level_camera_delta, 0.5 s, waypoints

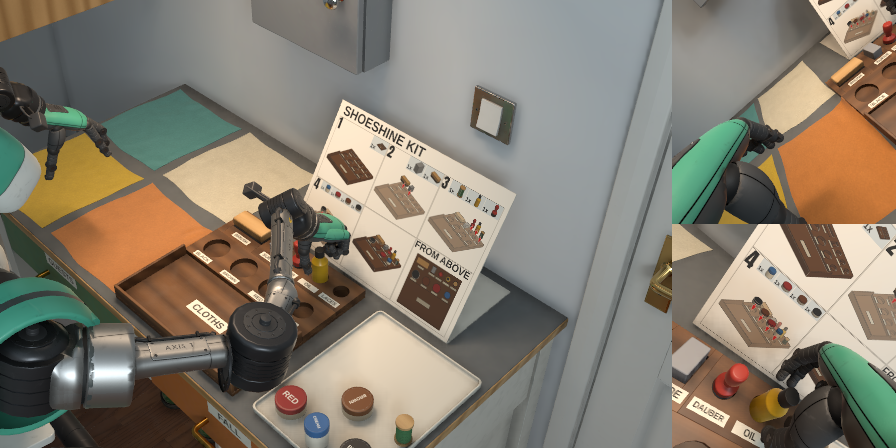R -22 1105 1200, 0 100 0, 70 0 72, 52, tips 15 13 125, 24 80 125, 6 80 126, -10 40 66, -21 39 60. L -481 959 1312, 0 100 0, -74 0 -67, 96, tips 15 12 123, 21 -106 124, 4 -106 125, -13 -107 122, -28 -104 102. Base. Camera 1172, 0 65 76, 100 -1 0

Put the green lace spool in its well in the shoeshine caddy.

R507429482500500500501t500500500i500500500m500500500l500500500
